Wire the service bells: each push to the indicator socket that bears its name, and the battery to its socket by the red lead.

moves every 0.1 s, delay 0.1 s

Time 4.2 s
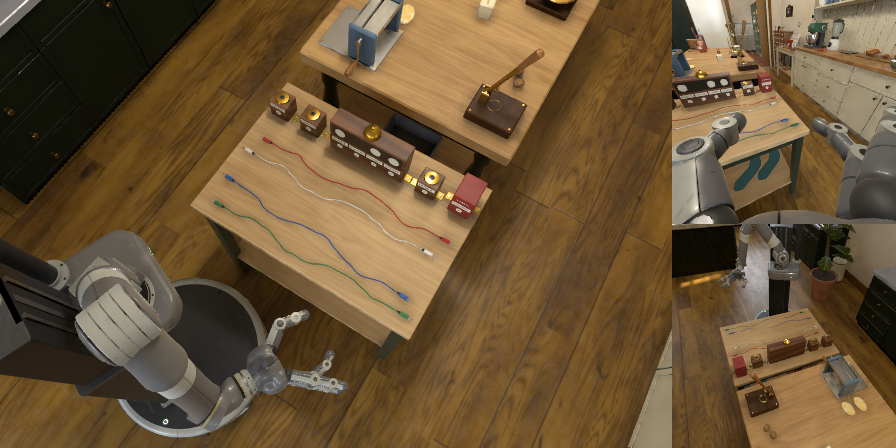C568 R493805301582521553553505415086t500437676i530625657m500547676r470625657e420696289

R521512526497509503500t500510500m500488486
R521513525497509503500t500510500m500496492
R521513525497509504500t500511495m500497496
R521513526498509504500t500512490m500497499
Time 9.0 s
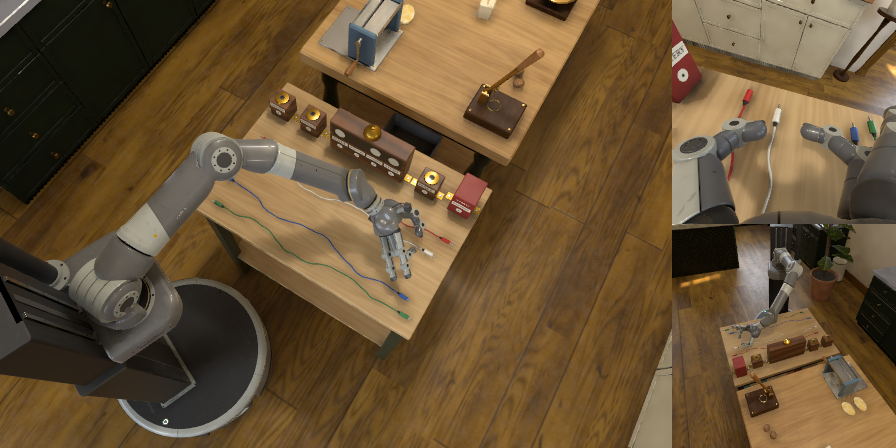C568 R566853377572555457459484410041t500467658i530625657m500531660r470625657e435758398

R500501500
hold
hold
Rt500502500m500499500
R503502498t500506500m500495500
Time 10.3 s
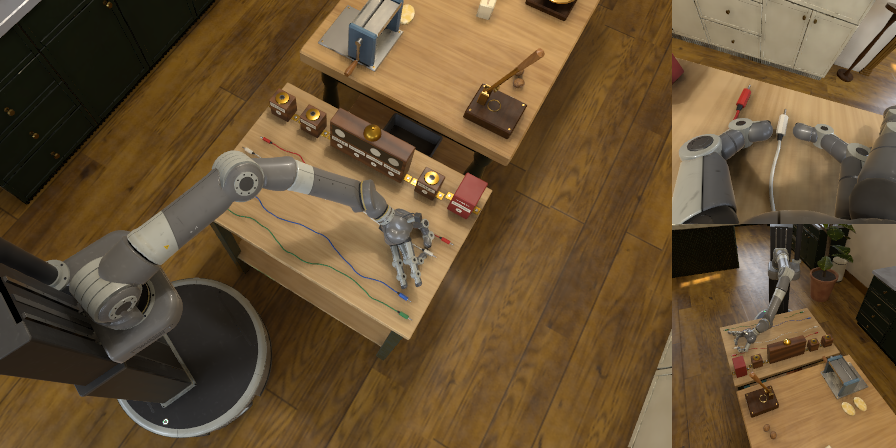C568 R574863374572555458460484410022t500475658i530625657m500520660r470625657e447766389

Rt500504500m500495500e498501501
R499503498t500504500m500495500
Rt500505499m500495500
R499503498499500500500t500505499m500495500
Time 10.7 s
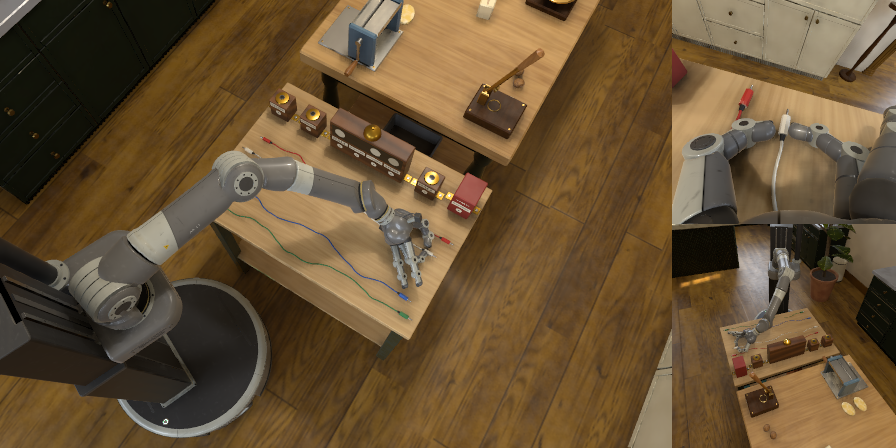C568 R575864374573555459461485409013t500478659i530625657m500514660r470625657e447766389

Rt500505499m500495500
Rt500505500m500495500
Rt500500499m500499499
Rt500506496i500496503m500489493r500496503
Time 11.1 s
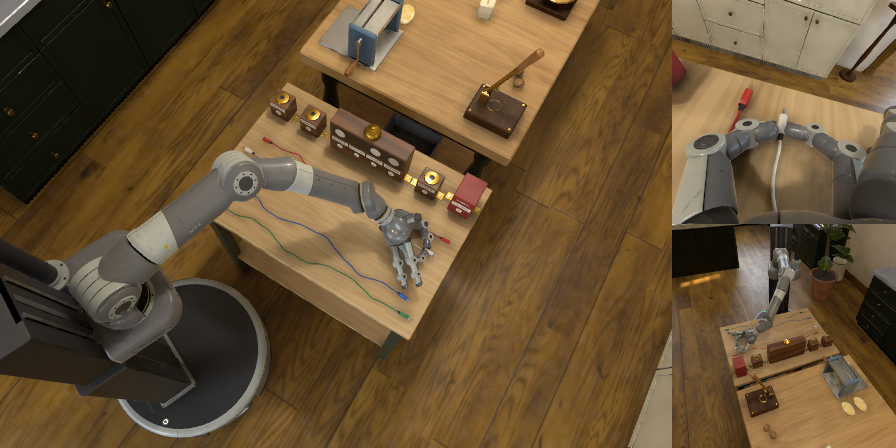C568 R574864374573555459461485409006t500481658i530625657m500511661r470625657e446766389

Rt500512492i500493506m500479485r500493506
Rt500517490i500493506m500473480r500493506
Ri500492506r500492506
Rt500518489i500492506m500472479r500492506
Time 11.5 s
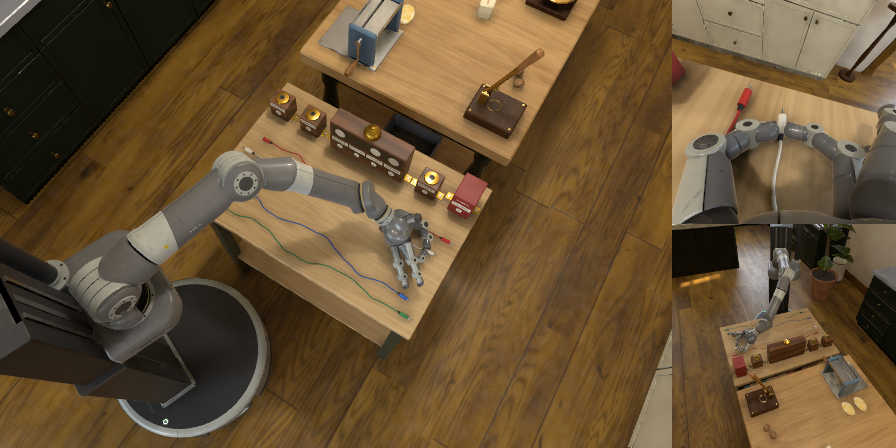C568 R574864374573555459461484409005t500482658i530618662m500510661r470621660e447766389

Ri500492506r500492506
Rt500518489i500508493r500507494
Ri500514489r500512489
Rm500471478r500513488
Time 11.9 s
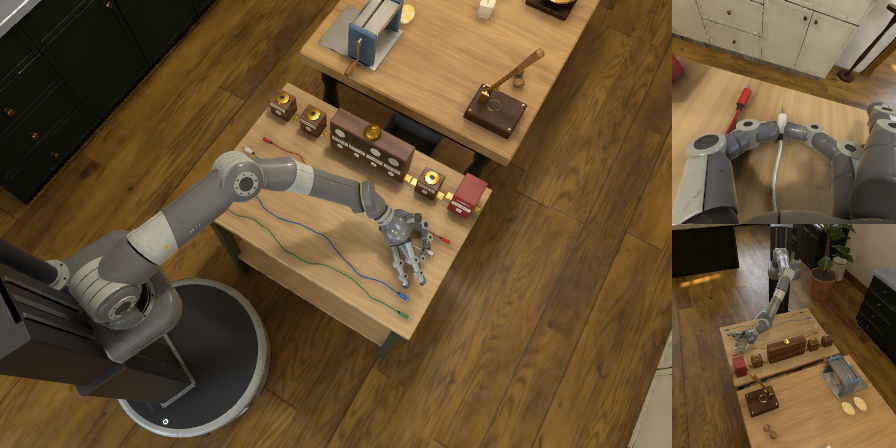C568 R574864374573555459461484410005t500482658i530613666m500510661r470619662e447766389

hold
Rr500501500
Rr500496504
Rr500495505
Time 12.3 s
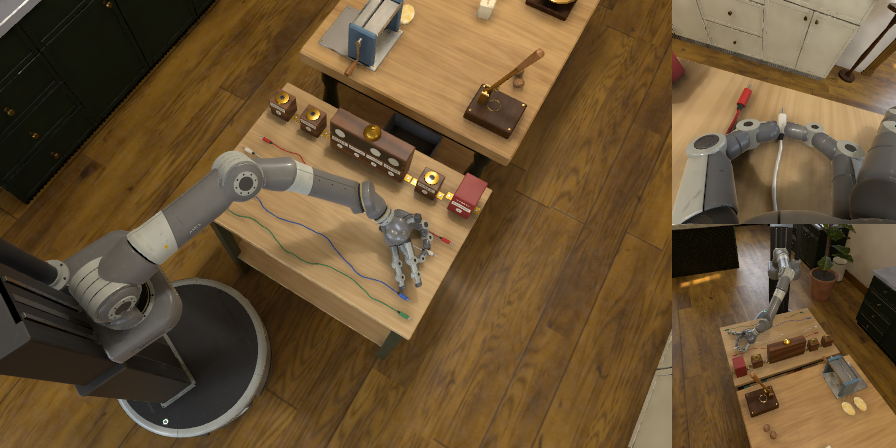C568 R574864374573555459461484409005t500482658i530627655m500510661r470631651e446766389

hold
hold
hold
R500499500
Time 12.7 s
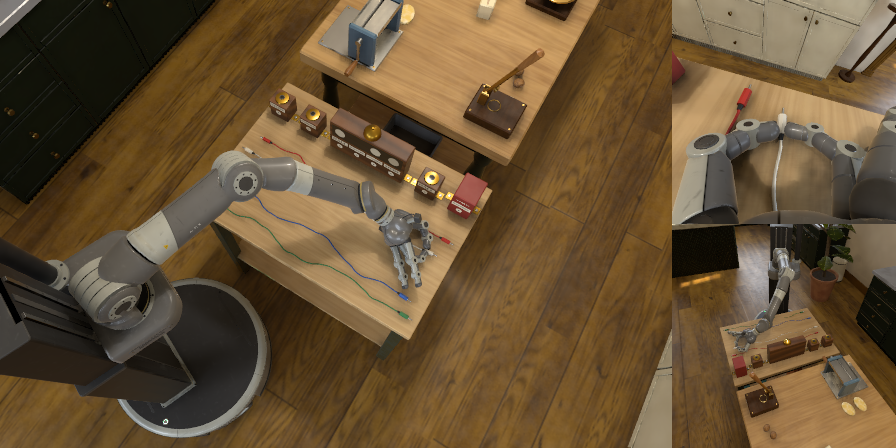C568 R574864374573555459461484409005t500482658i530626655m500510661r470623658e446766389

R500495501500499500500
R499488502500494500500
R497483504499488500500
R495482507499485500500
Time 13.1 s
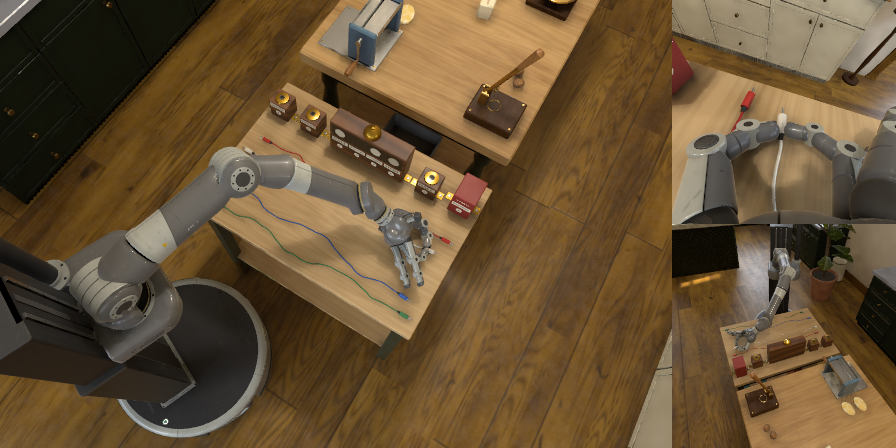C568 R574860375576555466470484406005t500482658i530626655m500510661r470623658e443762392

R495484509500483500500
R494488510500483501500
R493490512500484501500e465538530
R494491516500483500500e468544524
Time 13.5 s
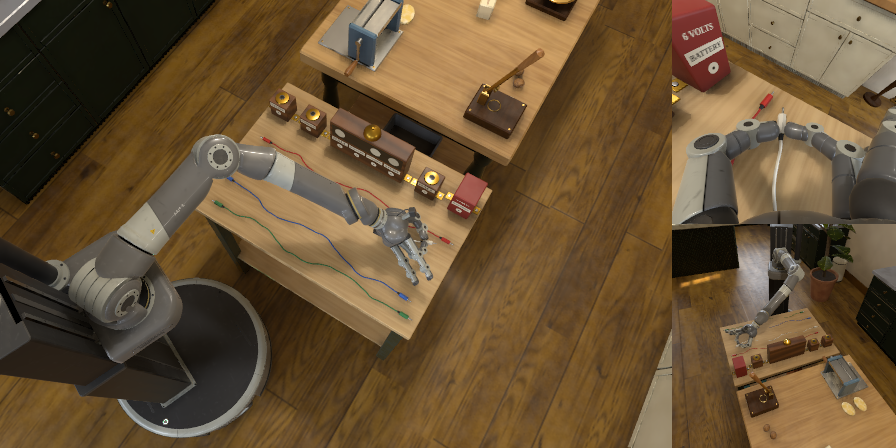C568 R571854380582556486494483402005t500482658i530626655m500510661r470623658e429769404

R495491519500482500500
R495494519500481500500
R495497518501481500500
R496499519501481499500
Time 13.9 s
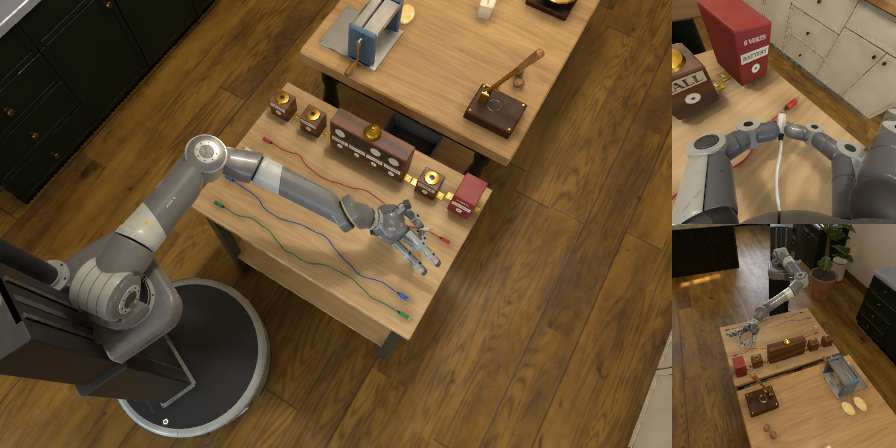C568 R569851389582556509522484404005t500482658i530626655m500510661r470623658e421784409

R496500518500481499500
R497502518500481500500
R498504518501481501500
R499506517501482501500e515514489
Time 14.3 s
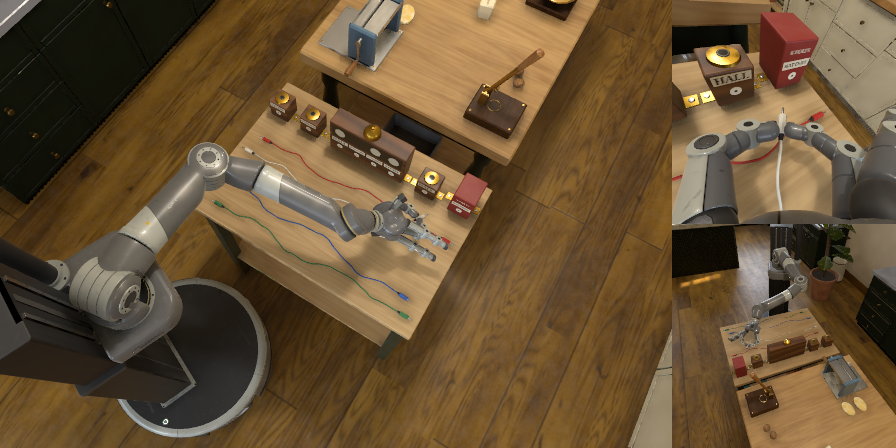C568 R568851397577556529545483412005t500482658i530626655m500510661r470623658e422790408

R499506517501482500500e516514488
R501508517501481500500e519513485
R503509517501481501500e522511482
R504510513500482501500
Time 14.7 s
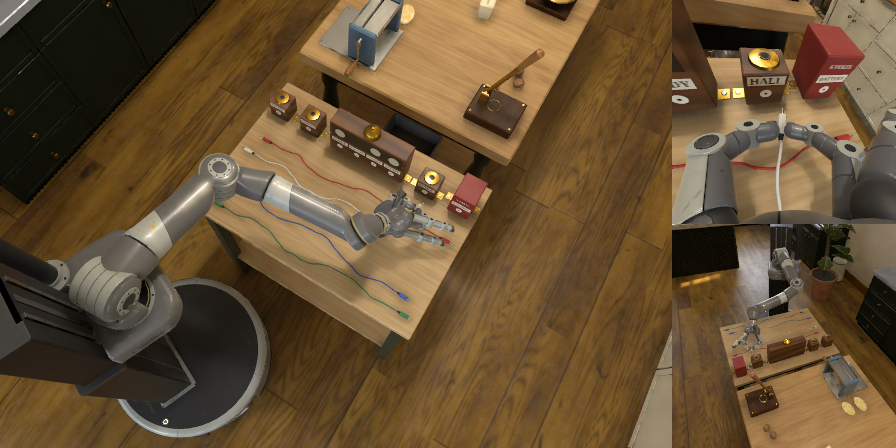C568 R567853405566556550568483429005t500482658i530626655m500510661r470623658e428795403

R505509510500482501500
R505508507501486501500
R504505503501491500500
R502503501501495500500
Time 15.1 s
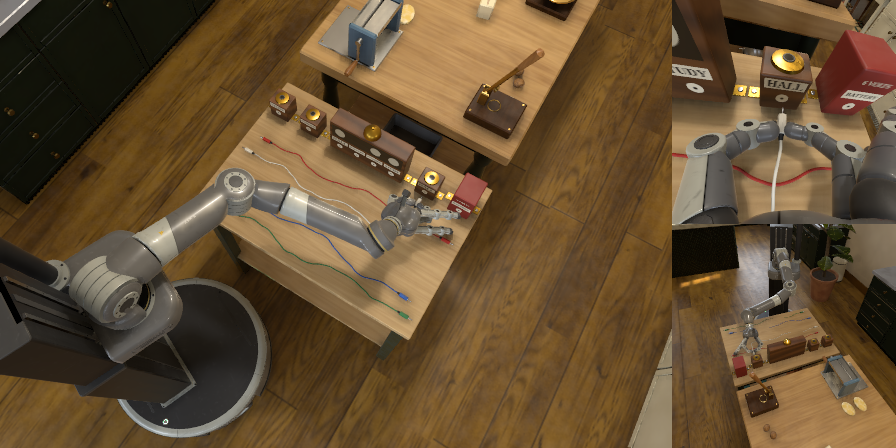C568 R569857410552557563583484446005t500482658i530626655m500510661r470623658e438799394

R501502501
R501501500
hold
hold
hold
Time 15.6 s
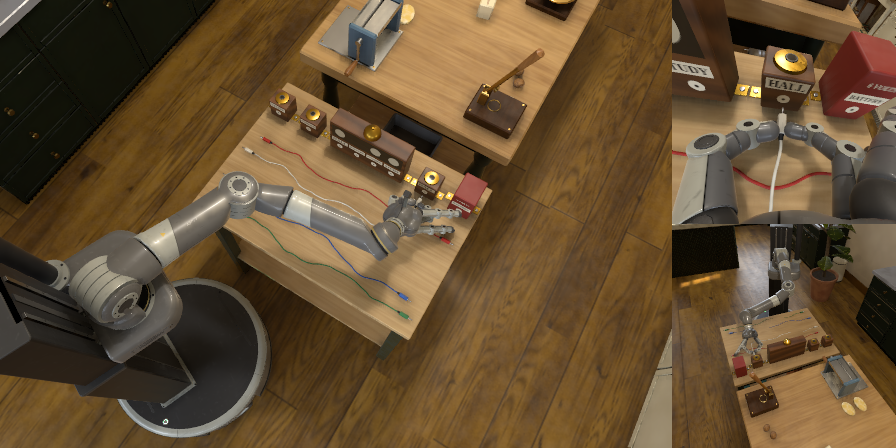C568 R569857411550557565584484448005t500482658i530626655m500510661r470623658e441799392

R501499502500499500500
R503499504499499500500
R504499505
R503499505
R503500505
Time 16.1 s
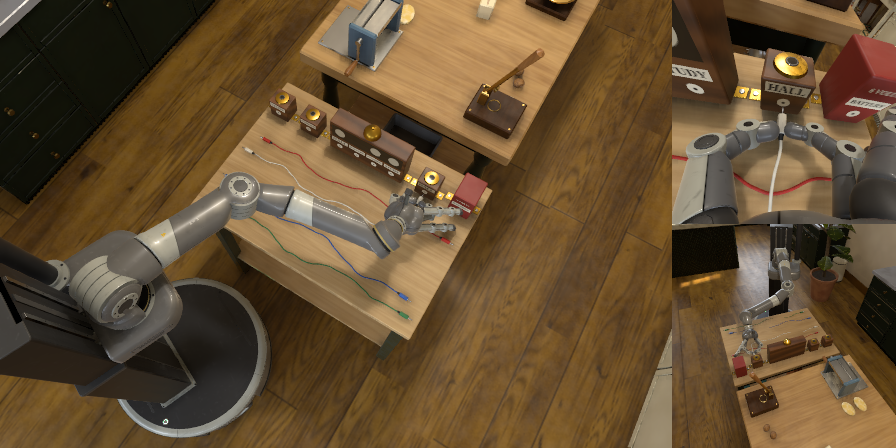C568 R570857412550557565585484449005t500482658i530626655m500510661r470623658e442798391

R504500506e503503497
R504500507
R503499507
R504498509
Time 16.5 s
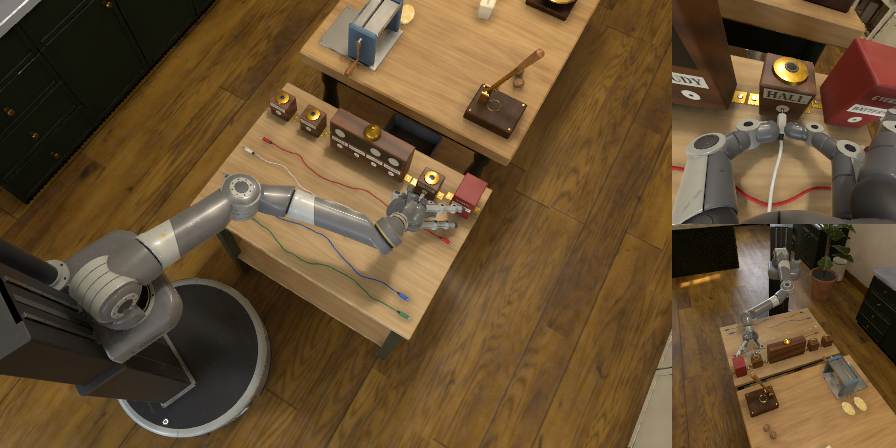C568 R572857415550558565585484449005t500482658i530626655m500510661r470623658e442799390

R504498511
R503498511
R503498512
R503499511501502500500
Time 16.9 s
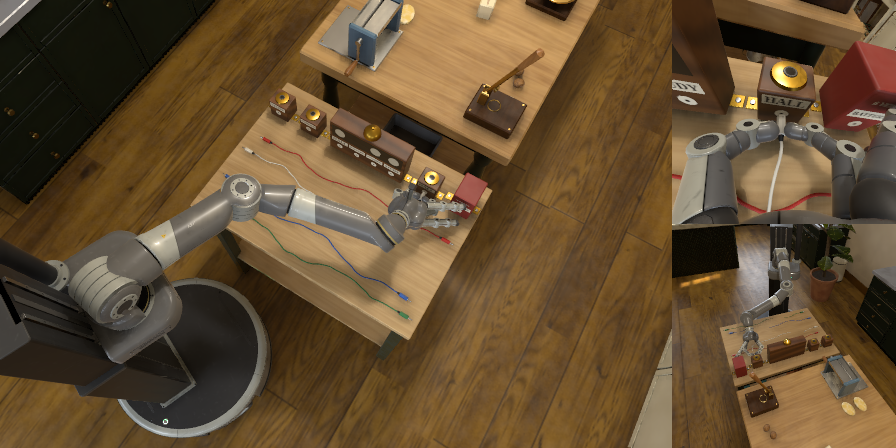C568 R573857416550558565585484449005t500482658i530626655m500510661r470623658e443798389

R501499509501505500500
Ri500502498r500505495
Ri500501499
R501499506500500500500i500500499r500505495
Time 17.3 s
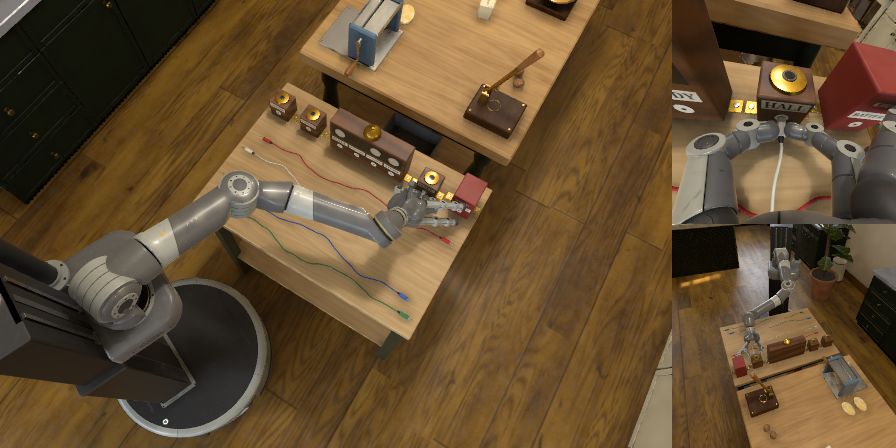C568 R573857417553557562582484445005t500482658i530627655m500510661r470624658e441797391

Ri500499501
Ri500499501
Rt500514492m500477485r500503497
R500499505t500505498m500491496r500501499
R499499504t500499500m500501500r500500501
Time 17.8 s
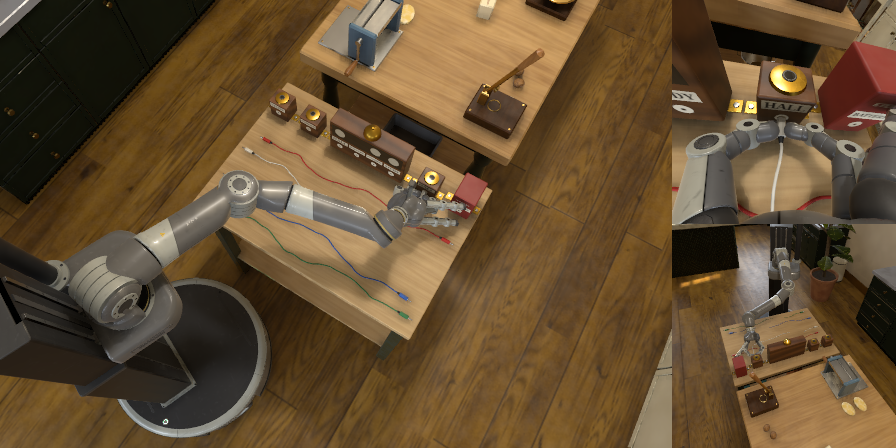C568 R573857417553558562582484445005t500482658i530627655m500510661r470626656e441797392

R498499503t500498500m500502500
R497498501t500496500m500504500
R494494497500499500500t500495500m500504499
R489489494500497500500t500489500m500514499e495500505
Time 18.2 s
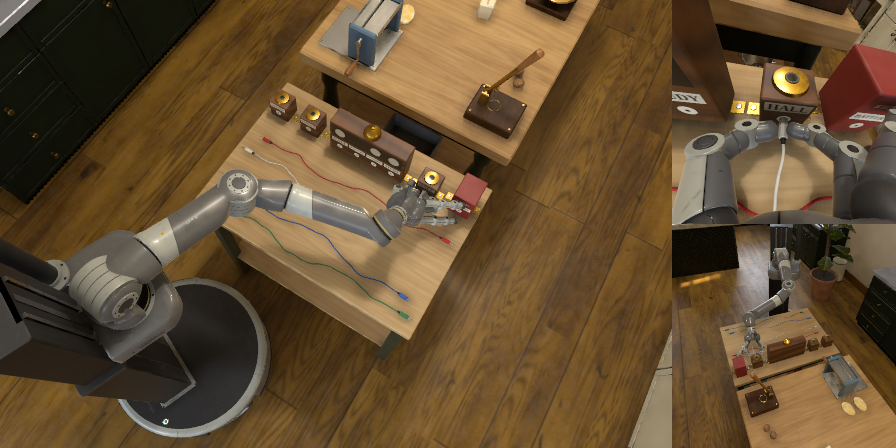C568 R572856418553557563582484445010t500480658i530626655m500513661r470622659e441797392

R476485494500492500500t500487501i500499501m500518499e490502508
R464485496500487500500t500491501m500514500e489503509
R456486501500484500500e486505510
R453490505500483501500t500499500i500499501m500501500r500504497e485508509
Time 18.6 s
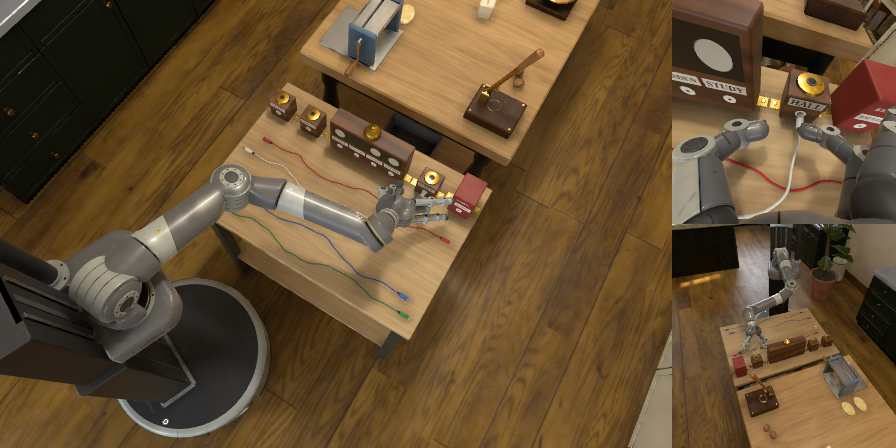C568 R560849416544557569589483457037t500469659i530626656m500529660r470622660e436797396

R452492509500482501500t500500499e486510507
R452495510500482501500r500502498e488512505
R452496511500482501500e488514504
R451498512500481501500e487516503
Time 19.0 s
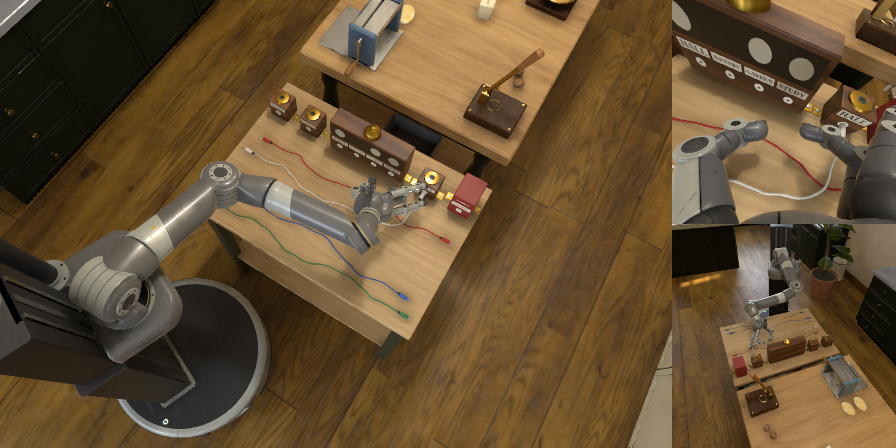C568 R535846421524558578597483483038t500468658i530625657m500530660r470625657e427803401

R451499514500481502500e487519501
R452500515500481502500e487518501
R453500515500481501500e487503506
R454500515500482501500e488479514
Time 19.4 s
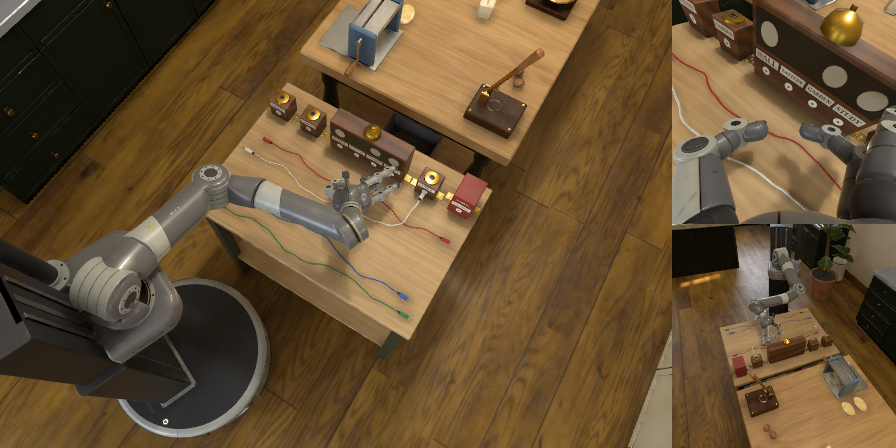C568 R516846426505558581598483507038t500468658i530625657m500530660r470625657e421809403

R454501516500482501500e491458518
R452502517500481502500e493442518
R452502518499481502500e496435514
R452502518498481501500e496435509
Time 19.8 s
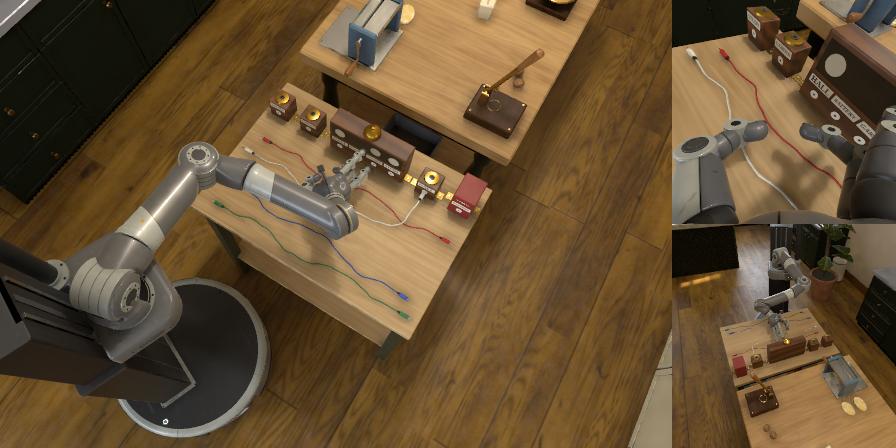C568 R495846433484558580594483531038t500468658i530625657m500530660r470625657e415794410

R452503519498481500500
R452503519499481500500e492462503
R452505519499481501500
R453504520499482501500
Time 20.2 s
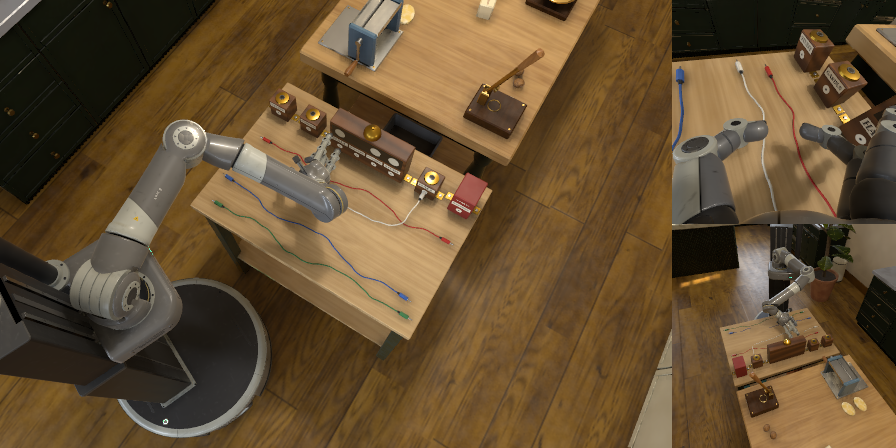C568 R471848443461558571580483558038t500468658i530625657m500530660r470625657e410769414

R454506521498482500500e481492506
R455507522499482500500e480497506
R458509521499482501500e485498504
R463510520499483501500e489501503
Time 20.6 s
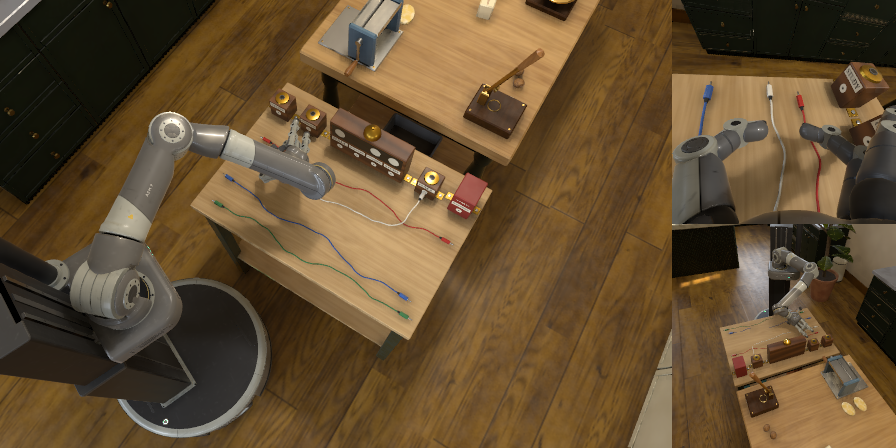C568 R453851451446559560565484575038t500468658i530625657m500530660r470625657e403767416

R474509517500488500500e490506503
R484508512500493500500
R492505507
R497503503500499500500
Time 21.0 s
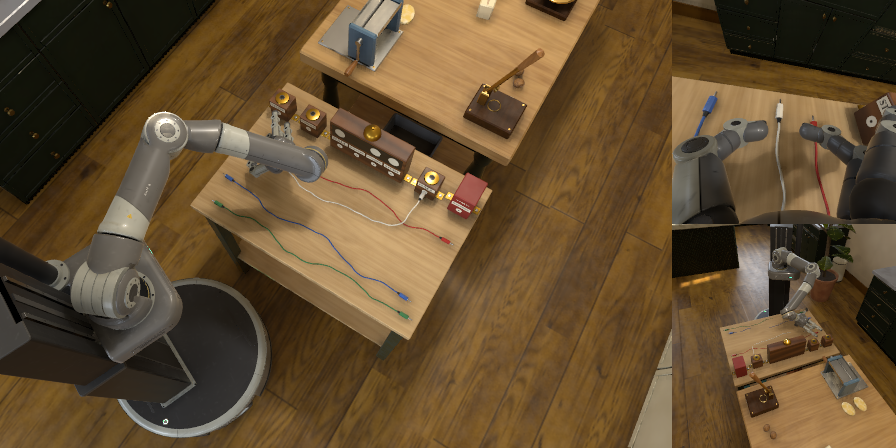C568 R443855457436559549552485584038t500468658i530625657m500530660r470625657e399769418

R499502501
hold
hold
hold
R497501502t500505500m500495500
